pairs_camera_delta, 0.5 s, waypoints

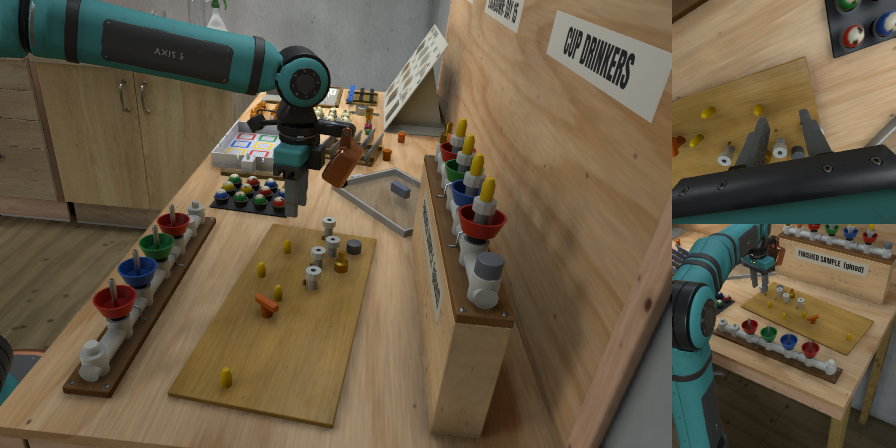R -71 -35 910, -6 88 48, 26 -45 86, 39. Camera 496, 6 -87 -48

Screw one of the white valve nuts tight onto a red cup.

position x=+59 y=+3 z=+31 rotation rx=+1.0 ry=-7.9 rz=-4.6
